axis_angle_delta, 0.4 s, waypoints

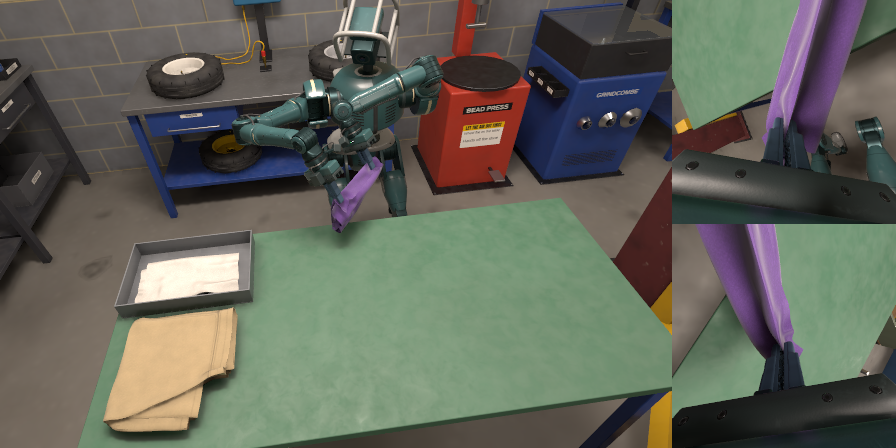R 544 -211 993, 34 38 -86, 57 64 51, 3. L 394 -76 992, 35 37 -86, -58 -64 -51, 4. Base. Camera 1525 -349 1823, -72 9 -69, 17 98 -5

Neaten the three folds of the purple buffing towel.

right position: 0.0 0.0 0.0; rotation: 0.29 0.20 -0.93 0.1; gripper: 0.0
left position: 0.0 0.0 0.0; rotation: 0.55 0.38 -0.75 0.1; gripper: 0.0
